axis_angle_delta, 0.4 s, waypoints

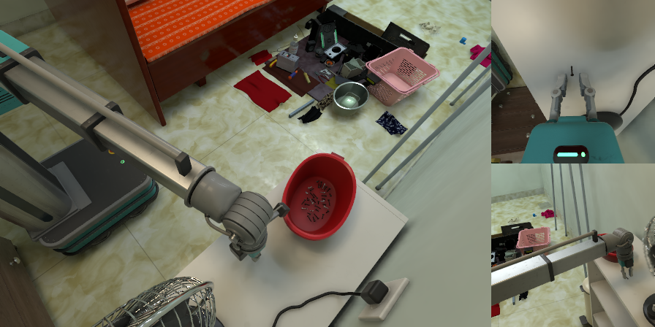R 265 -919 23, 0 -11 -99, 0 -99 11, 18. Camera 145 -992 649, 38 35 -86, 73 -69 4

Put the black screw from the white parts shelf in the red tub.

position: -0.1 -0.2 -0.1; rotation: 1.00 -0.10 -0.01 6.1
